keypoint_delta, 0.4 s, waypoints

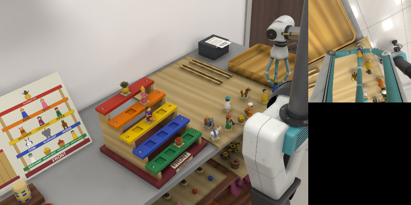R 496 952 1442, 0 100 0, -24 0 -97, 15, tips 0 -14 198, 13 7 199, -12 6 199. Base. Camera 1028, -5 57 82, 100 9 0

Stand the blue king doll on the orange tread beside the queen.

R501472500495501485503501514t500505499i493497498m508496498 B500500500
